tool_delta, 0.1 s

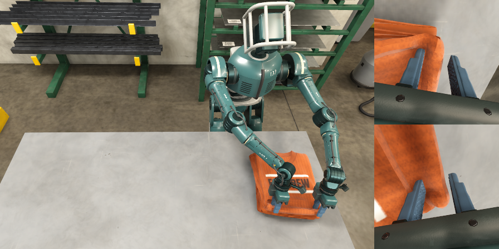R 431 1085 385, -3 92 -39, -9 -39 -92, 35. L 625 1086 371, -4 93 -38, -9 -38 -92, 35. Base. Camera 1974, 2 79 62, 100 -3 0

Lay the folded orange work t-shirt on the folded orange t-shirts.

R501498501500500500501 L502497504501501500501 B500500500
